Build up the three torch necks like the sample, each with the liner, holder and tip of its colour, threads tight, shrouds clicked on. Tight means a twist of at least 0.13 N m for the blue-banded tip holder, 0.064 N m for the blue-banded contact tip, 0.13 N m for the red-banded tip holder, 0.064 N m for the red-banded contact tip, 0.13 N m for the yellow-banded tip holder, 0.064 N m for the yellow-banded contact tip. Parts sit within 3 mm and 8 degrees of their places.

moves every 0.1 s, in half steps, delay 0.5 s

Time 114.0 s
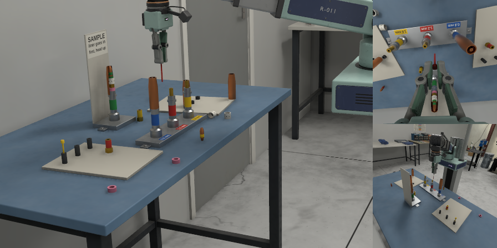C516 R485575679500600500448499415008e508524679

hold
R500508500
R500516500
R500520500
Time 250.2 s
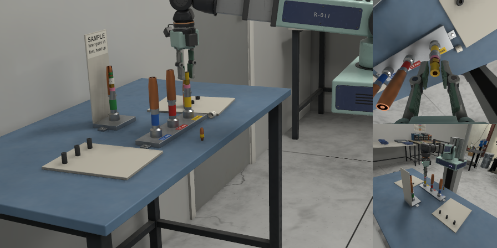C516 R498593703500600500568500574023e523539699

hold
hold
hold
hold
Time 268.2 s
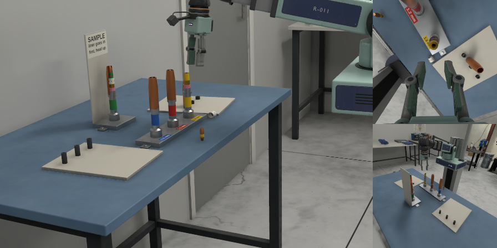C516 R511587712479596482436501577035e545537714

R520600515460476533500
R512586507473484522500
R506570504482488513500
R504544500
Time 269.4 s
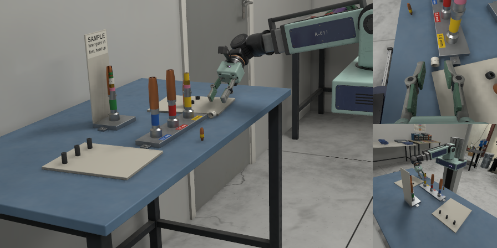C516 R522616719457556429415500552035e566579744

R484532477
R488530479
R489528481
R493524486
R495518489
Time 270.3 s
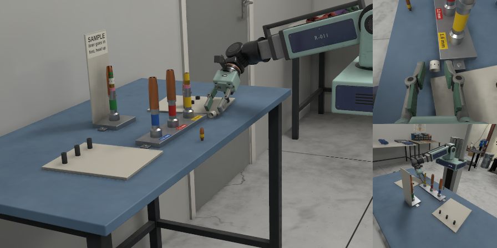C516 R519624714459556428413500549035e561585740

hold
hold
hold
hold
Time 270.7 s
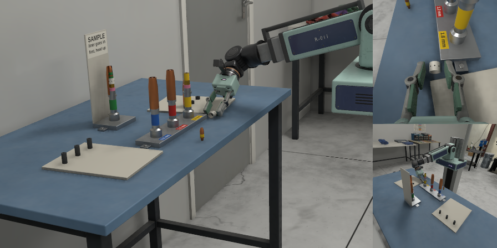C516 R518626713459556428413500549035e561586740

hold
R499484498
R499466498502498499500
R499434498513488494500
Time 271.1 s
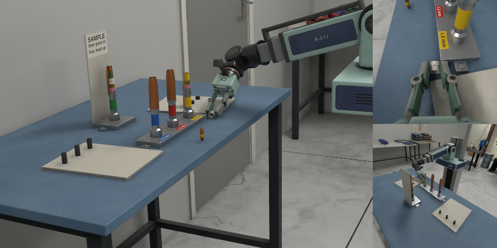C516 R518626713459556428413500549020e561587740

R502408499525476488500
R499394498542462482500
R498394496557452479500
R496404495566446481500
R493414495572442483500
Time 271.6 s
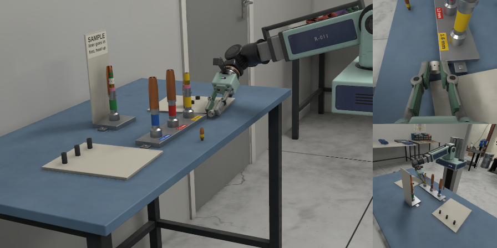C516 R518622713460557428413500549020e560582739

R491424495575440490500
R486430494576438496500
R482434491577438503500
R479436488576440510500
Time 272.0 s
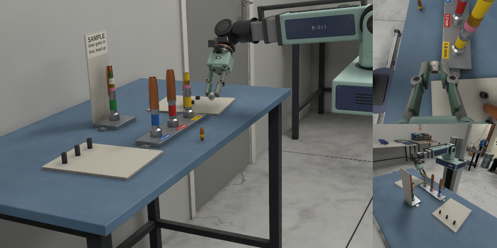C516 R518604712484579441403499525020e549558733

R472438483575440517500
R464438477574440524500
R451442468570440530500
R440450458566442535500
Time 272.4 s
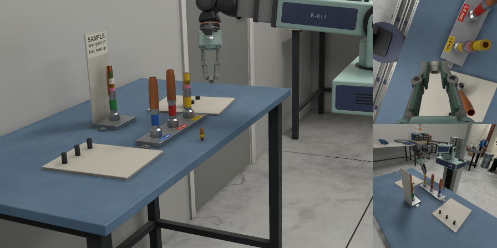C516 R516592711501598478401499490020e539540716

R438476455553450532500
R446506457540460527500
R461532470528472522500
R479544484519480515500
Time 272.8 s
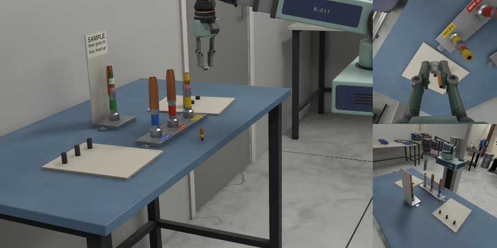C516 R512583709493599514408499461020e540532694

R492536493510488511500
hold
hold
hold
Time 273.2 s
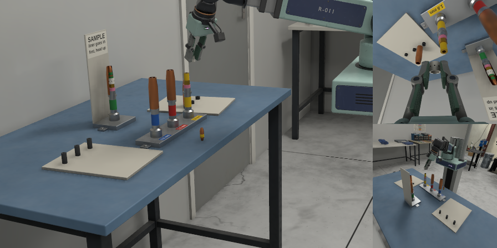C516 R501581701468587539423500436020e544536679

hold
R500506500
R498510501
R498514501
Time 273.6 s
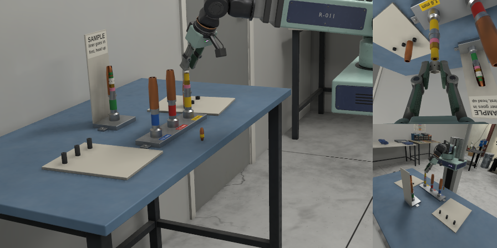C516 R500585700462583541427500432020e547542678

R500514500
hold
hold
hold
R502504499
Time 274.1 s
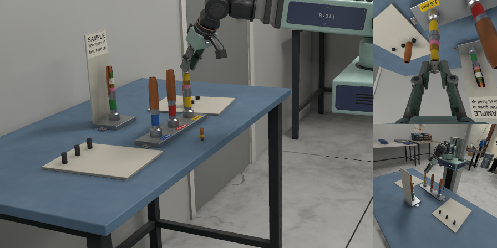C516 R500586700462583540427500432020e547543678

R503502501
R504502500499500498500
hold
R502504499
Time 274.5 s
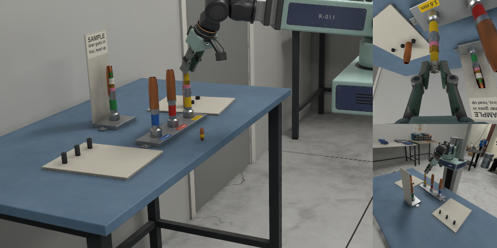C516 R500587700461583541427500432020e547543678

R498504501
hold
hold
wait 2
R500518500
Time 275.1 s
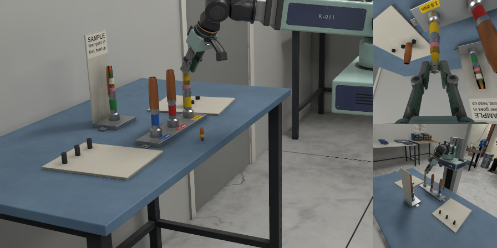C516 R501587700462583541427500432020e547544678

R500532500
R500534500
R500524500
R500514500
hold
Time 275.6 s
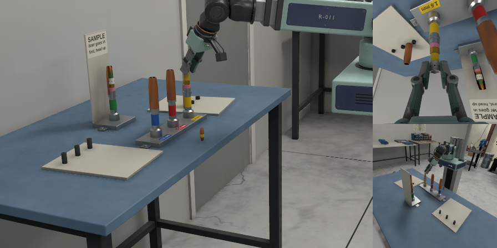C516 R500588701462583541427500432020e547544678

hold
R500502500500500500513
hold
hold
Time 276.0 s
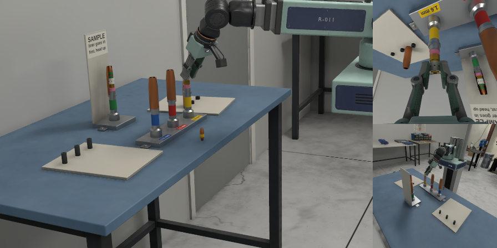C516 R500593701462583541427500432020e547548678

hold
hold
hold
hold
hold
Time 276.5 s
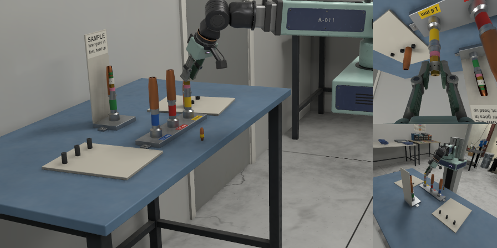C516 R500593701462583541427500432033e547548678

R500490500
R500478500
R500464500
R501454497500498500500
R502440486496488497500
R504434471495476494493
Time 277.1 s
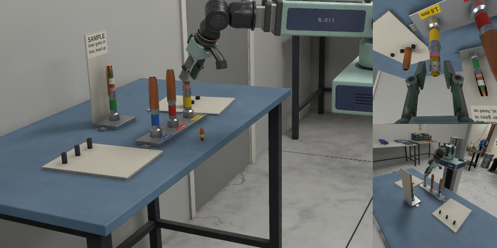C516 R500593701462583541427500432033e547548678

R508454443492458488500
R511486417489442486500
R513518403487422478500
R514536402486406471500
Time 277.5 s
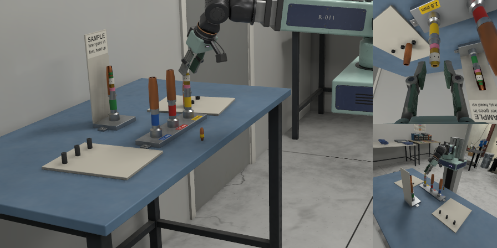C516 R500586700461583540428500430033e547542678

R513546409491396467500
R513548413494392465500
R513548418498390463500
R514550420504390462500
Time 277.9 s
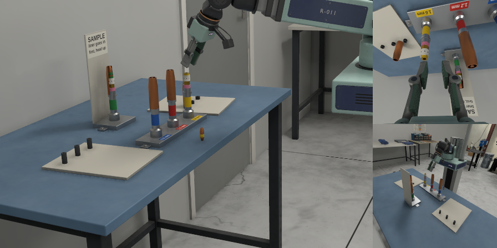C516 R502581688459588523451501413026e549536676

R514558420509390464500
R516568419515392466500
R513582427515406472500
R512590438515422480500
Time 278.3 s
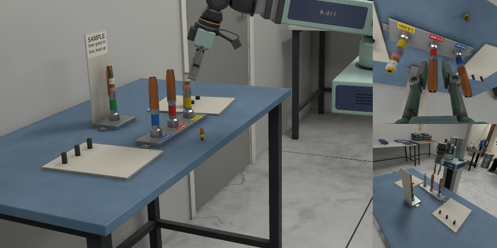C516 R504589674471596499509502400026e545539676

R508582458511446486500
R506566475507464492500
R502542490505482496500
hold
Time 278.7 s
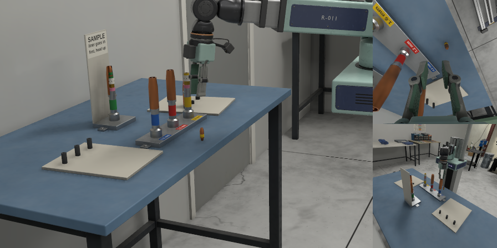C516 R507600661493600495564501423026e535545667

hold
hold
hold
R500516500
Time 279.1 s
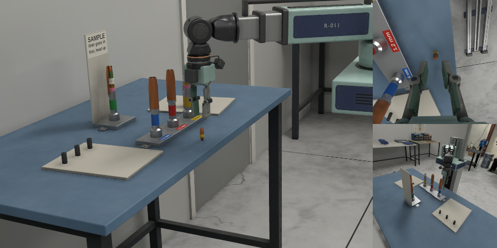C516 R508612655500600500582500442026e532555660

R500530500
R500540500
R500542500
R500542500
R500540500
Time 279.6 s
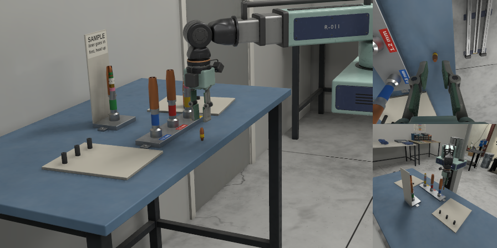C516 R508614655500600500582500443026e532556660

R500532500
R500524500
hold
hold
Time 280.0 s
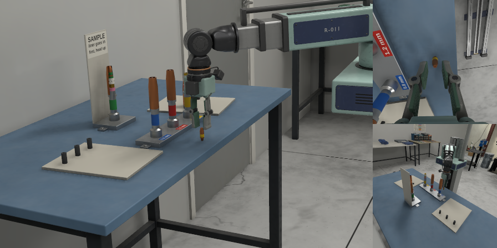C516 R508621655500600500582500443026e532562660

hold
R500500500500500500474
hold
hold
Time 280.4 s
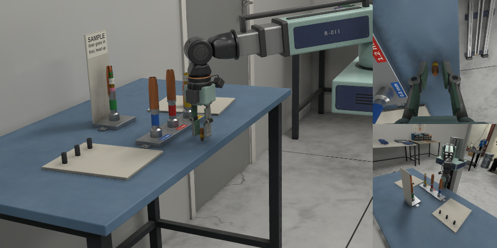C516 R508624655500600500582500443026e532565660

hold
hold
hold
hold
hold
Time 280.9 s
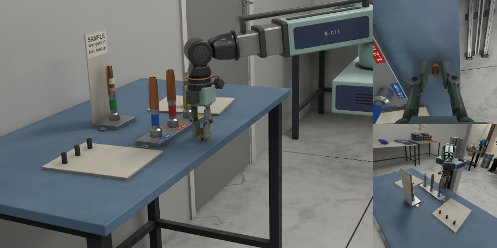C516 R508624655500600500582500443011e532565660

R500476500
R500450500500496500500
R499420507500486500500
R497400517500470500500
R494388534500450500500
R490386552500430500500
R486396567500410500500
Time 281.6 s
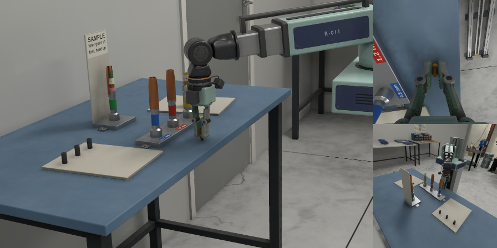C516 R508623655500600500582500443011e532563660

R484408577500396500500
R484422581502388499500
R483434584502384499500
R483440588502384499500
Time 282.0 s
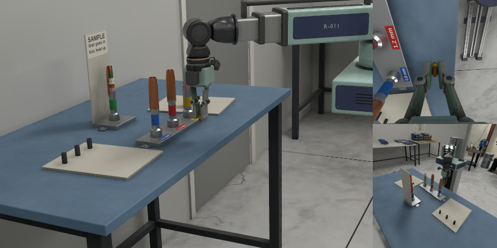C516 R507604660500600500593500464011e532549664

R482446596500384500500
R480446605500390500500
R478452611500400500500
R478468606500420500500
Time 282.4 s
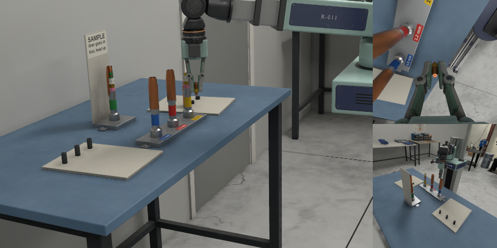C516 R505591671500600500599500515011e529537674

R481490594503440501500
R487514569503460501500
R492530542503474501500
R496528520500486500500
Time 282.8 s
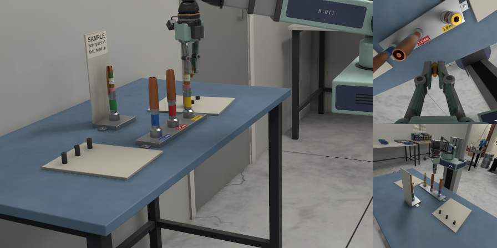C516 R501582687500600500570500571011e525530688

hold
hold
hold
hold
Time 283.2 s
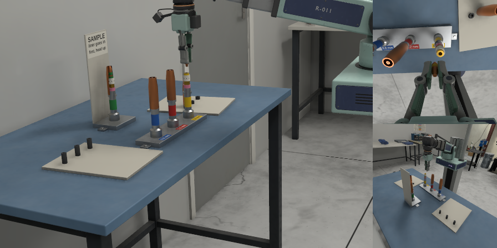C516 R499581701500600500543500590011e522530698

R500504500
R500508500
R500512500
R500512500
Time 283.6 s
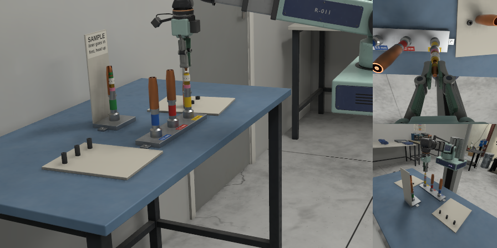C516 R498584703500600500539500592011e522532699

R500512500
R500510500
R500508500
hold
hold
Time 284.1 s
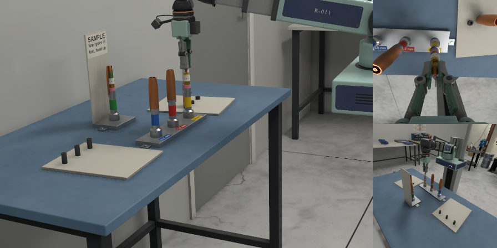C516 R498585703500600500539500592011e522533699

R500502500500546500500
R500502500500592500500
R500502500500628500500
R500502500500642500500
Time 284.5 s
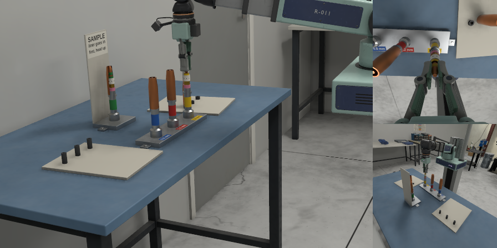C516 R498586703500600500539500592011e522534699

R500502500500646500500
R500502500500648500500
R500502500500648500500
R500502500500648500500
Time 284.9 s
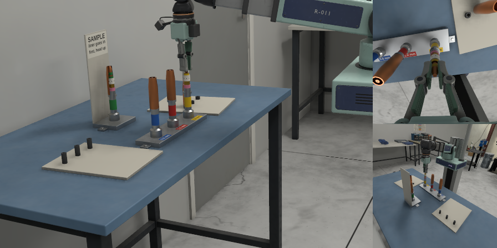C516 R498587703500600500571500571011e522534699

R498502501500648500500
R498502501500648500500
R498502501500648500500
R498502501500648500500
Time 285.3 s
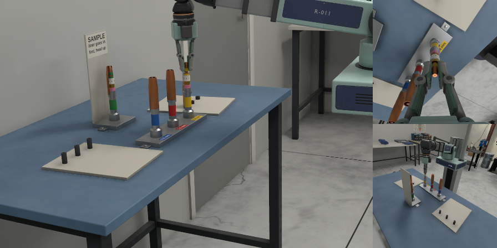C516 R498587703500600500600500496011e522534699

R498502501500648500500
R498502501500648500500
R498502501500646500500
R498502501500646500500
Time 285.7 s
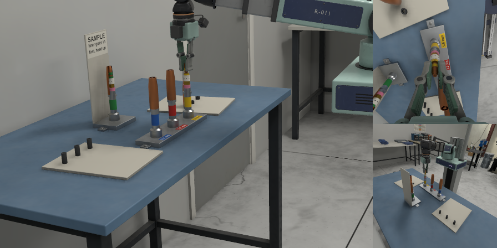C516 R498587703500600500556500417011e522534699

R498502501500646500500
R498502501500648500500
R498502501500648500500
R498500501500648500500
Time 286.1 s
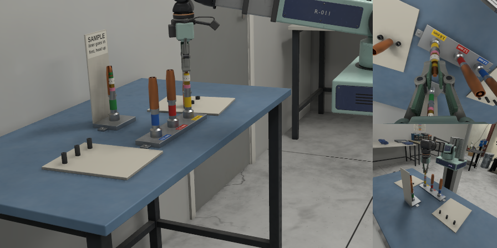C516 R498587703500600500487500401011e522534699

R498500501500648500500
R498500501500646500500
R498500501500646500500
R498500501500646500500
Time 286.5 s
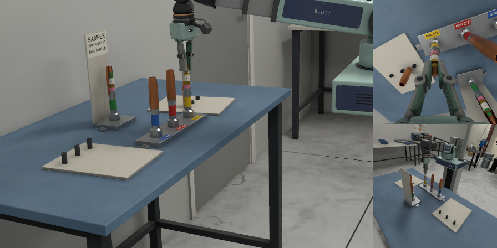C516 R498587703500600500413500452011e522534699

R498500501500648500500
R500500500500648500500
R500500500500646500500
R500500500500638500500
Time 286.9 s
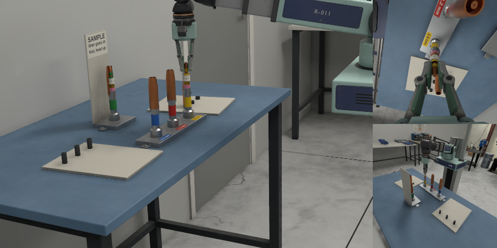C516 R498587703500600500405500532011e522534699

R500500500500600500500
R500500500500556500500
hold
hold
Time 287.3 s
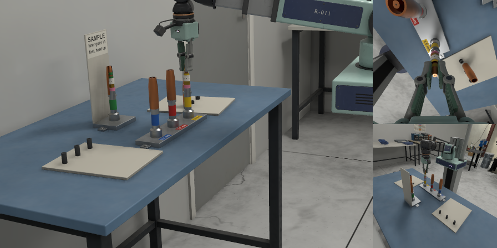C516 R498587703500600500459500591011e523534699

R500500500500502500500
hold
hold
R500500500500500500510
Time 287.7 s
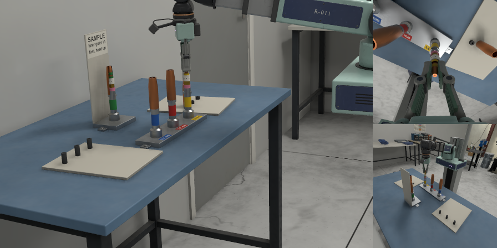C516 R498587703500600500492500600011e523534699

R500500500500500500508
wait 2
R500500500500476500500
R500500500500432500500
R500500500500390500500
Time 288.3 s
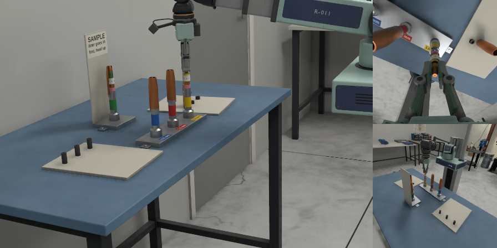C516 R498587703500600500493500600011e523534699

R500500500500366500500
R500500500500358500500
R500500500500354500500
R500500500500354500500
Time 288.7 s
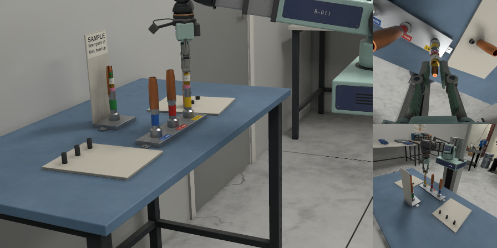C516 R498587703500600500486500599019e523534699

R500500500500354500500
R500500500500354500500
R500500500500352500500
R500500500500352500500
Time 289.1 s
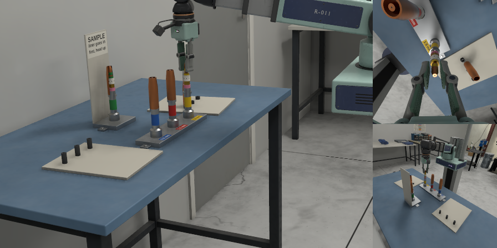C516 R498587703500600500417500556019e523534699

R500500500500354500500
R500500500500354500500
R500500500500354500500
R500500500500352500500
